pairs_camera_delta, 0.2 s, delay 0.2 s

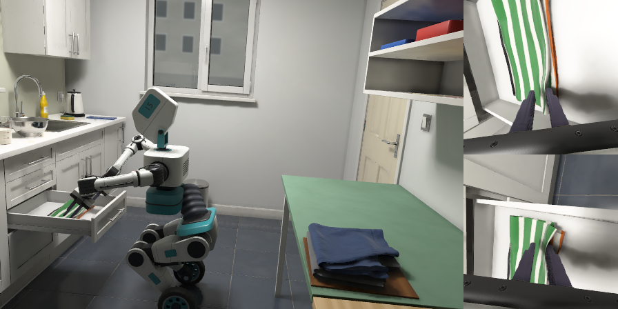R -904 297 2313, -67 72 19, 74 67 8, 24. L -920 345 2075, -67 72 19, 74 67 9, 24. Base. Camera 1353, 7 -98 -20

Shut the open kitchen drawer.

R: position x=+21 y=-18 z=-6 rotation rx=-0.1 ry=+0.8 rz=-3.9 | L: position x=+21 y=-19 z=-5 rotation rx=-0.5 ry=+0.8 rz=-3.8
